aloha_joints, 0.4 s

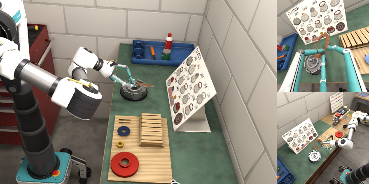R joints 72 20 -115 124 5 -87 -106, 532 103 172, 78 20 -59, -36 -63 -69, 11, tips 0 1 195, 14 10 200, -14 11 200. Torso joints 499. Base. Camera 531 -932 977, 2 77 -64, 100 2 7
[1.262, 0.344, -2.004, 2.156, 0.084, -1.527, -1.847, 0.06, 0.000, 0.001, 0.195, 0.014, 0.010, 0.200, -0.014, 0.011, 0.200, 0.499, 0.000, 0.000, 0.000]

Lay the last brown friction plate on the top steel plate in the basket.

[1.068, 0.179, -1.969, 1.996, -0.115, -1.595, -1.558, 0.10, 0.000, 0.021, 0.185, 0.010, -0.008, 0.196, -0.010, -0.007, 0.196, 0.499, 0.000, 0.000, 0.000]
